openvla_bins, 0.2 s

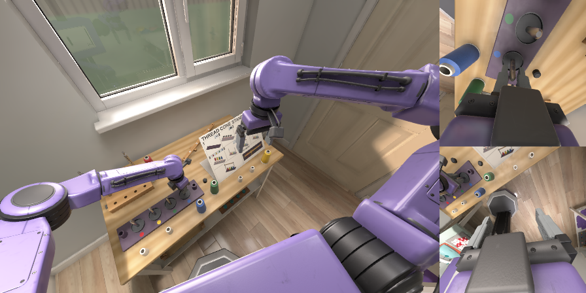R 112 -9 474, 0 66 76, 95 -24 20, 94. L -188 214 736, 0 65 76, -79 -47 41, 22. Base. Camera 782, 0 -65 -76

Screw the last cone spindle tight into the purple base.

128 128 128 128 128 128 255 128 129 128 128 73 64 60 128 128 128
